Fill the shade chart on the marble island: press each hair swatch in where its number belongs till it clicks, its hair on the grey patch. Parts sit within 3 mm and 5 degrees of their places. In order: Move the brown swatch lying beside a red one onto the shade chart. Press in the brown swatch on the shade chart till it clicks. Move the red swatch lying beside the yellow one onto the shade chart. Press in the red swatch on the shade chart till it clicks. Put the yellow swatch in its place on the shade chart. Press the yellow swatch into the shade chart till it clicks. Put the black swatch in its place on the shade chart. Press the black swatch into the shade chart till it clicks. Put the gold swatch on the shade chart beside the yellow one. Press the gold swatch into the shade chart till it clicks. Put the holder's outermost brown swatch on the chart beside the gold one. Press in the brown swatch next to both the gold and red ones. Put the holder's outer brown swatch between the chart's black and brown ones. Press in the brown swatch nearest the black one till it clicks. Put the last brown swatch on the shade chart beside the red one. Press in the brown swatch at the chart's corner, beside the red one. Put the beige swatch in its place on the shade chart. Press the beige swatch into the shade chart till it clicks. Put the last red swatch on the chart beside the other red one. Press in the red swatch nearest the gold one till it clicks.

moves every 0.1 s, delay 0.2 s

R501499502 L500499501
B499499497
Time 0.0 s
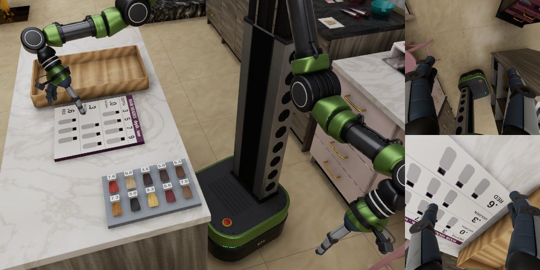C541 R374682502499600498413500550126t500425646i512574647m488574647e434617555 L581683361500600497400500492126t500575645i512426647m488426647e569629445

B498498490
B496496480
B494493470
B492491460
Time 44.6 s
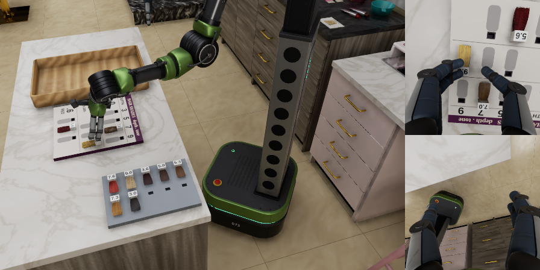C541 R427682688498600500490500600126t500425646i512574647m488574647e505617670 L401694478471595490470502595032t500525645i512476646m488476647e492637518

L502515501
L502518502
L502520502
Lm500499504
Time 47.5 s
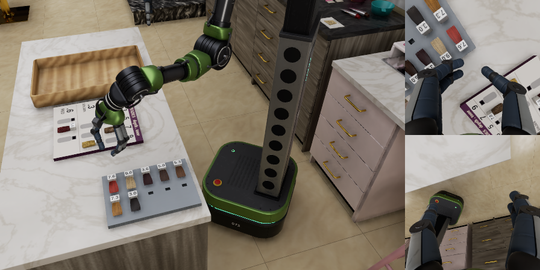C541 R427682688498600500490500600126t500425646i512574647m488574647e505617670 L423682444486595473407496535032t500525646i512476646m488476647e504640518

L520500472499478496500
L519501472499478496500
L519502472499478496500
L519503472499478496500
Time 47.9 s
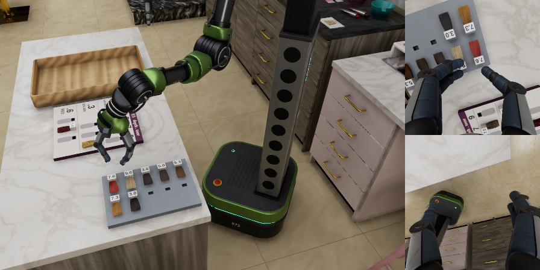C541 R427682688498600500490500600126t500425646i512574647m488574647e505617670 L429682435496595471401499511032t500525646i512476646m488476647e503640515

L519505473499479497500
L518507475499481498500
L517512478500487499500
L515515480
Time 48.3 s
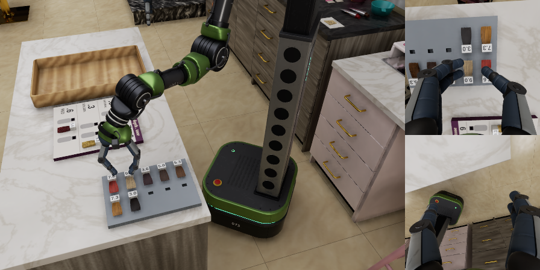C541 R427682688498600500490500600126t500425646i512574647m488574647e505617670 L437683423510595471402504481032t500525646i512476646m488476647e501638511

L511516486
L507514492
L503510497
L502506500
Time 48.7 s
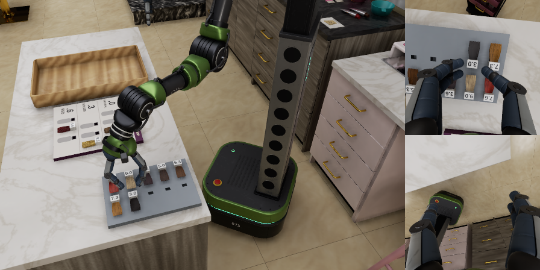C541 R427682688498600500490500600126t500425646i512574647m488574647e505617670 L442689416514595473405505470032t500525646i512476646m488476647e500637508

L501503501
L501502501
hold
hold
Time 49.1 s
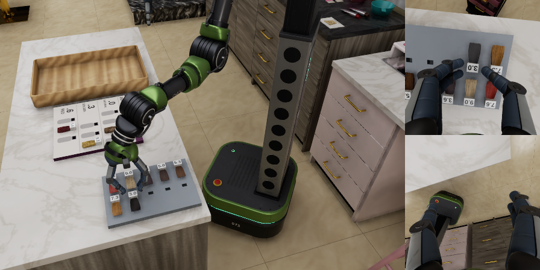C541 R427682688498600500490500600126t500425646i512574647m488574647e505617670 L442692415514595472405505470032t500525646i512476646m488476647e501636507

hold
L502506501
L502514501
L502518501
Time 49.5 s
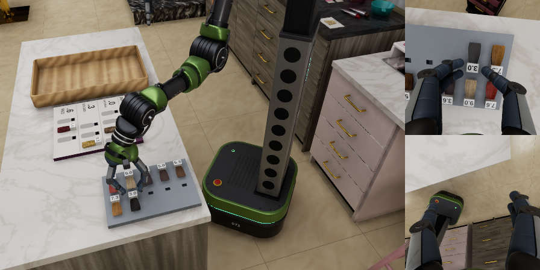C541 R427682688498600500490500600126t500425646i512574647m488574647e505617670 L442692415514595472405505470032t500525646i512476646m488476647e500636507

L502516500
L501509500
hold
hold
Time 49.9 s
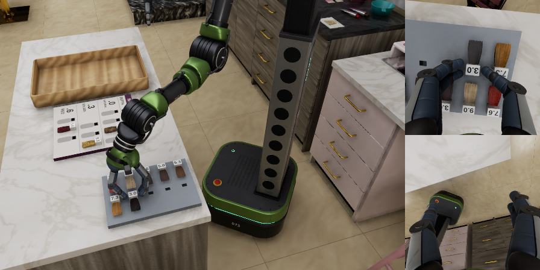C541 R427682688498600500490500600126t500425646i512574647m488574647e505617670 L443698415514595472405505470032t500525646i512476646m488476647e500636507

Lt500495500i500504500m500504500
Lm500505500
Lt500494500i500504500
Li500504500m500505500
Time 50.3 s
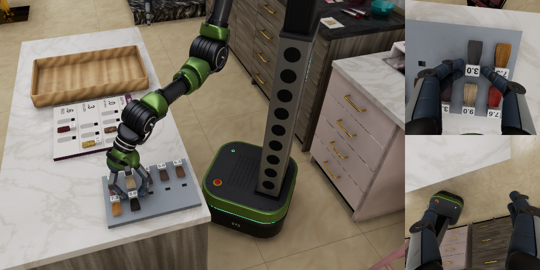C541 R427682688498600500490500600126t500425646i512574647m488574647e505617670 L442698415514595472405505470029t500523646i512478646m488476646e500636507

Lt500499500m500505500
Lt500497499i500502500m500501500
Lt500492497i500505499m500505499
Lt500487495i500508497m500508497
L501500501t500487495i500510497m500510497
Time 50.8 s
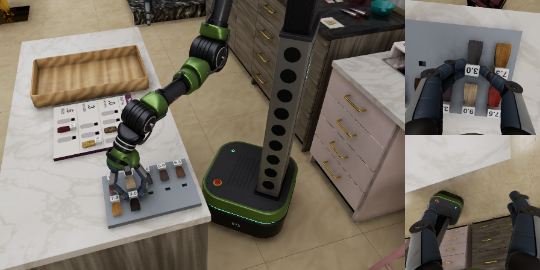C541 R427682688498600500490500600126t500425646i512574647m488574647e504617670 L442698415514595472405505470024t500520646i512480647m488479647e500636507

L502496501i500511496
L502489501
L502480500t500490497i500509497m500508498
L501475500t500492498i500507498m500506499
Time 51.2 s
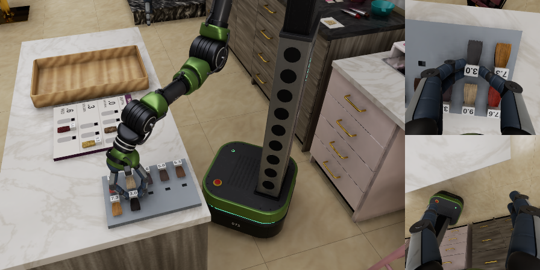C541 R427682688498600500490500600126t500425646i512574647m488574647e504617670 L442698415514595472405505470021t500518645i512480647m488480646e500636507

L501480501
Lm500506498
Lt500491497
hold
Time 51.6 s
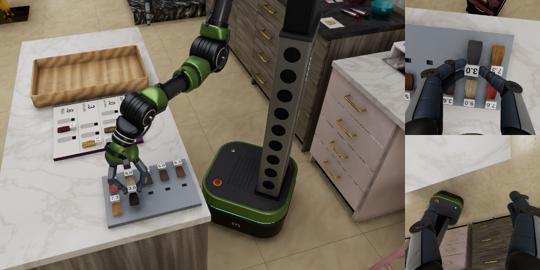C541 R427682688498600500490500600126t500425646i512574647m488574647e505617670 L442692415514595472405505470021t500518645i512480647m488480646e501636507

hold
L499490505500501500500
L496481511499503500500
L492477521499509501500
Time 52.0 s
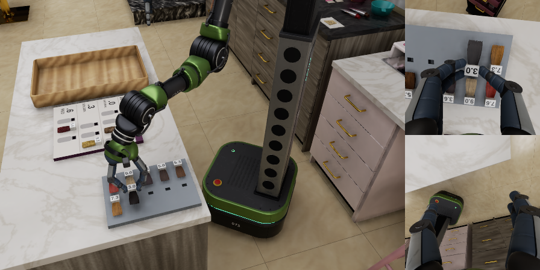C541 R427682688498600500490500600126t500425646i512574647m488574647e505617670 L442691415514595472405505470021t500518645i512480647m488480646e501636507

L488481530500515501500
L485486537501519502500
L484490540501521503500
L484493541501521504500t500490497i500509497m500507498
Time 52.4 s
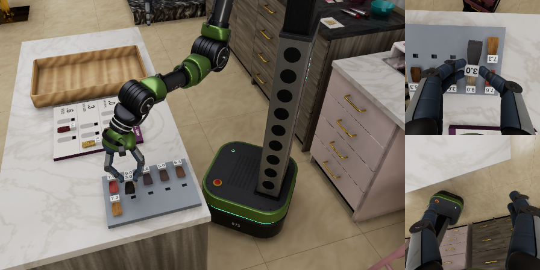C541 R427682688498600500490500600126t500425646i512574647m488574647e505617670 L440685421511595470402504479021t500518645i512480647m488480646e502638511

L485496541501521505500t500489496i500510497m500508498
L485497541501521505500t500488495i500511496m500509497
L486498542501522505500
L486499543501522504500t500490497i500509497m500508498
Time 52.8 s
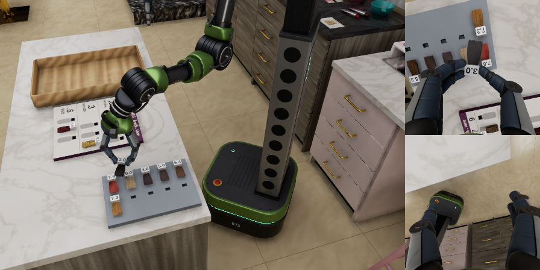C541 R427682688498600500490500600126t500425646i512574647m488574647e505617670 L433682435499595470400501504021t500518645i512480647m488480646e505641518

L486500544501522503500t500489496i500510496m500509497
L486499545501522501500t500492497i500508497m500506498
L486499546500522500500
L486499547500522499500t500492498
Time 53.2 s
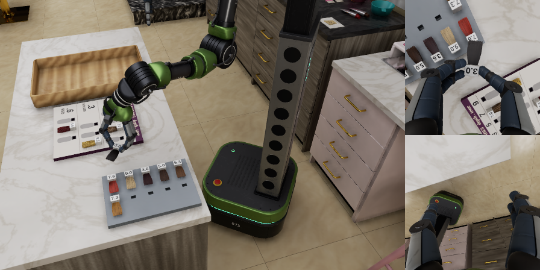C541 R427682688498600500490500600126t500425646i512574647m488574647e505617670 L427682451487595472405496531021t500518645i512481646m488480646e509643524

L487500548499521498500
L488499548498521497500
L488499548497521497500t500491497
L489499549497521497500i500507498
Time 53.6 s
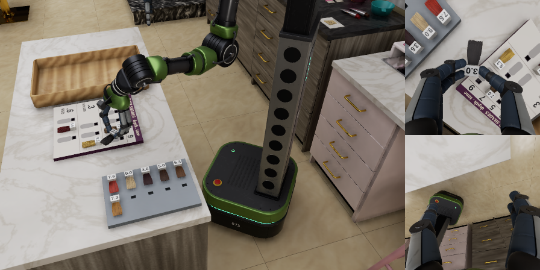C541 R427682688498600500490500600126t500425646i512574647m488574647e505617670 L422682467481595476417497555021t500519645i512481646m488480646e510644528

L489499550497521497500
L490499550497522497500
L491500550497522498500
L492502549497522499500
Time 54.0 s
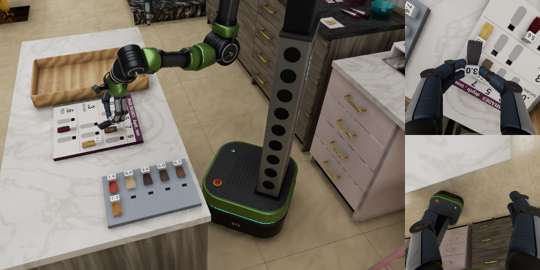C541 R427682688498600500490500600126t500425646i512574647m488574647e505617670 L418682483479595477431502572021t500519645i512481646m488480646e512644532

L493504548498521499500
L493506546499518499500
L494508543500513500500
L496513536500508500500
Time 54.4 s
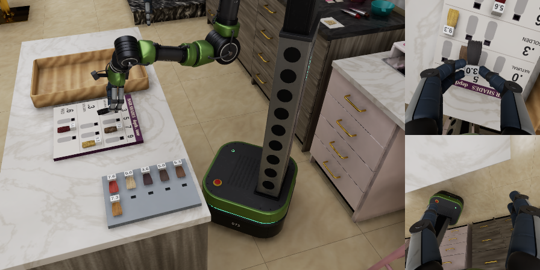C541 R427682688498600500490500600126t500425646i512574647m488574647e505617670 L414683502475595479456508589021t500519645i512481646m488480646e513644535

L498516528
L499516518
L500513510
L500509503
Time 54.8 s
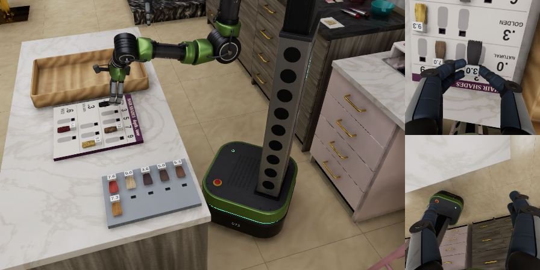C541 R427682688498600500490500600126t500425646i512574647m488574647e505617670 L412687516473595482467509594021t500519645i512480646m488480646e514645537

L501507501
hold
L501502500
hold
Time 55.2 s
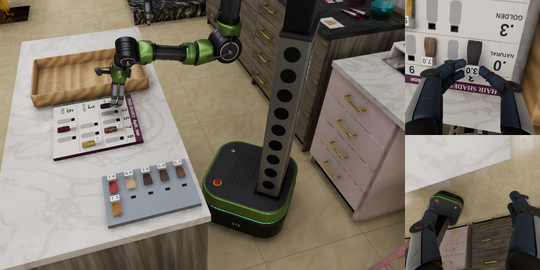C541 R427682688498600500490500600126t500425646i512574647m488574647e505617670 L412691518473595482467509594021t500519645i512481646m488480646e515645537

hold
hold
L501504499501500501500
L501509499502500501500
L501512499502501501500
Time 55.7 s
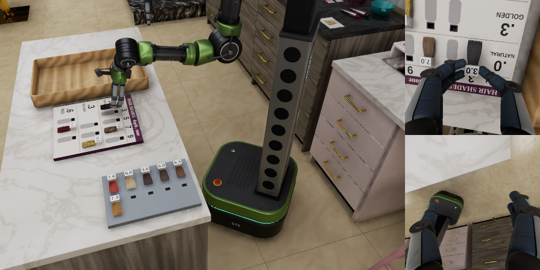C541 R427682688498600500490500600126t500425646i512574647m488574647e505617670 L412692519473595482467508594021t500519645i512480646m488480646e515645537

L500511500
L500508500
L501506500
L501505500
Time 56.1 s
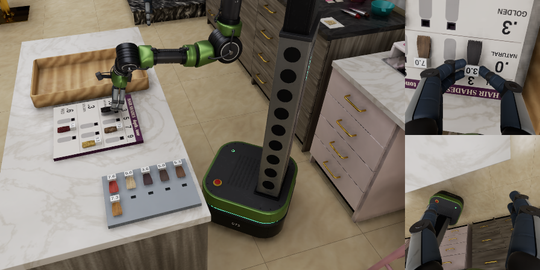C541 R427682688498600500490500600126t500425646i512574647m488574647e505617670 L412696518472595484468506595021t500519645i512480646m488480646e515645537

L502506500
hold
hold
Li500508497
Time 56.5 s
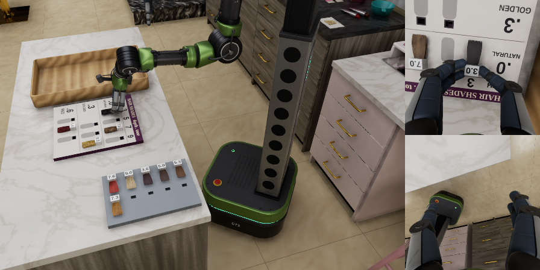C541 R427682688498600500490500600126t500425646i512574647m488574647e505617670 L412698518472595484468506595021t500518645i512480646m488480646e515645537

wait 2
Lt500496499i500504499m500503499
Lt500501500i500500501m500500501
Lt500502500i500499500m500499500
Lt500503500i500497500m500497500
Lt500503500i500496500m500496500
Li500497500m500497500
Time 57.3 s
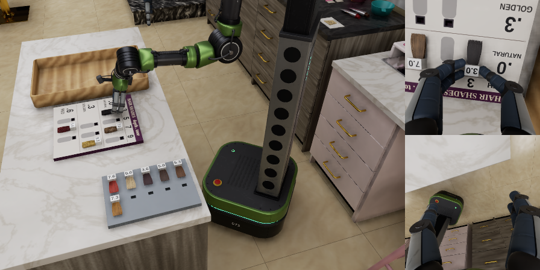C541 R427682688498600500490500600126t500425646i512574647m488574647e505617670 L412698518472595484468506595024t500520645i512479646m488479646e515645537

Li500499500m500497500
Lt500501500
L501495500t500501500m500499500
L501486500m500502500
L498482502501500500500t500502500
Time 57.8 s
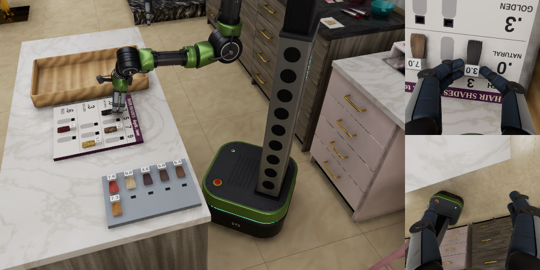C541 R427682688498600500490500600126t500425646i512574647m488574647e505617670 L412699518472595484468506595030t500523645i512476646m488475646e515645537

L494485507503501501500m500501500
L491492511504502501500
L491498512505503501500t500501500
L493503509504502501500
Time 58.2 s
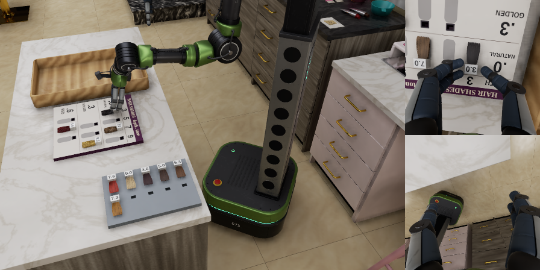C541 R427682688498600500490500600126t500425646i512574647m488574647e505617670 L411694519472595486468505595031t500524646i512476646m488476646e514645537

L496507505
L499510502
L501513501m500500501
L501516501m500500502
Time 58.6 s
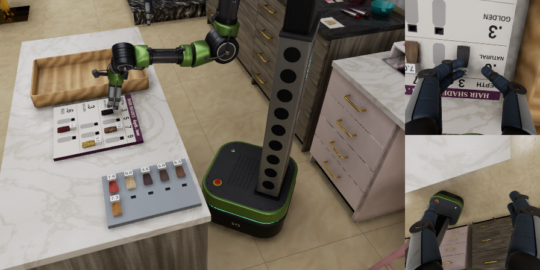C541 R427682688498600500490500600126t500425646i512574647m488574647e505617670 L408694523470595491471500596032t500525646i512476646m488476646e512644536

L501519501501501500500
L501519501m500499504
L501519502
L501518502m500498506
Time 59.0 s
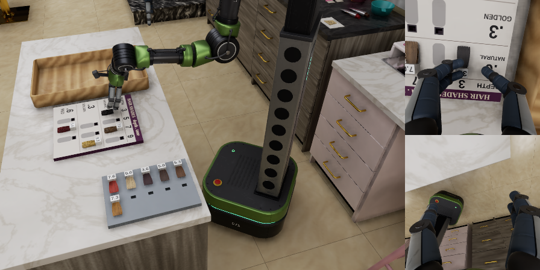C541 R427682688498600500490500600126t500425646i512574647m488574647e504617670 L408695522470595489471501596032t500525646i512476646m488477643e512644536

Lm500498507
hold
Lm500498508
L501512501m500497508
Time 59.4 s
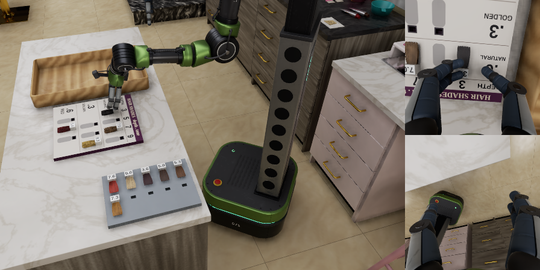C541 R427682688498600500490500600126t500425646i512574647m488574647e504617670 L408695522470595489471502596032t500525646i512476646m488476643e511644536

L501501501
L501489498503499501500m500498504
L502479491503497501500
L505470479502492502500m500499499
